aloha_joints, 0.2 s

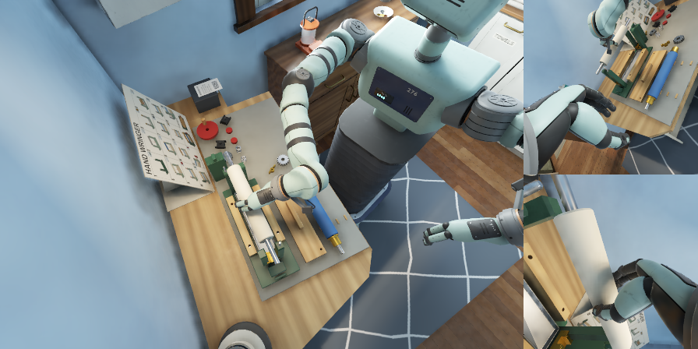R joints 108 19 -83 52 83 -113 98, 683 -72 224, 7 -51 -86, 95 -23 22, 37, tips 13 16 105, 18 66 105, 4 65 106. L joints 109 105 -79 113 139 -74 13, 452 313 315, 0 0 -100, -76 65 0, 41, tips 13 -12 105, 18 -66 106, 3 -65 105. Torso joints 212. Base. Camera 798 158 875, -27 -37 -89, -73 68 -6
[1.901, 1.841, -1.382, 1.980, 2.431, -1.296, 0.221, 0.50, 0.013, -0.012, 0.105, 0.018, -0.066, 0.106, 0.003, -0.065, 0.105, 1.878, 0.333, -1.450, 0.901, 1.456, -1.974, 1.715, 0.46, 0.013, 0.016, 0.105, 0.018, 0.066, 0.105, 0.004, 0.065, 0.106, 0.212, 0.000, 0.000, 0.000]

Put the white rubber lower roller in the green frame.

[1.901, 1.843, -1.382, 1.982, 2.431, -1.296, 0.220, 0.51, 0.013, -0.012, 0.105, 0.018, -0.066, 0.106, 0.003, -0.065, 0.105, 1.874, 0.330, -1.451, 0.906, 1.454, -1.977, 1.725, 0.27, 0.015, 0.050, 0.092, 0.017, 0.045, 0.100, 0.004, 0.052, 0.102, 0.213, 0.000, 0.000, 0.000]
